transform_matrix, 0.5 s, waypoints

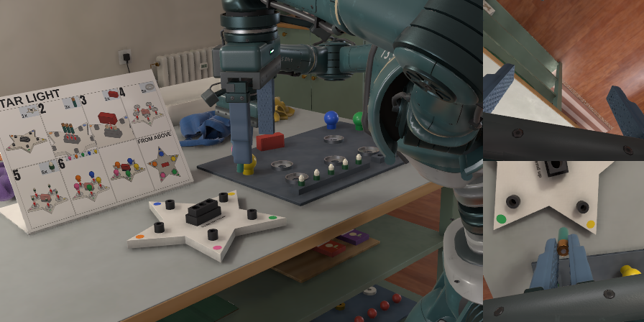R 435 -193 139, 11 -5 -99, 90 -41 12, 13. L 268 318 329, 0 0 -100, 0 100 0, 110. Base. Camera 71 1070 562, 26 -91 -32, -96 -26 -5
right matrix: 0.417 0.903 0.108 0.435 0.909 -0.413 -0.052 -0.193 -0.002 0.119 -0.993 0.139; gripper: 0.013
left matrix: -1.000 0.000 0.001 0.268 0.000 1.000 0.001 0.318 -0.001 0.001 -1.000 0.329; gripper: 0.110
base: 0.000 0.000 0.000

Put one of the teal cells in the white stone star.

right matrix: 0.429 0.894 0.130 0.485 0.903 -0.426 -0.055 -0.125 0.006 0.142 -0.990 0.120; gripper: 0.000
left matrix: -1.000 0.000 0.000 0.268 0.000 1.000 0.000 0.318 0.000 0.000 -1.000 0.329
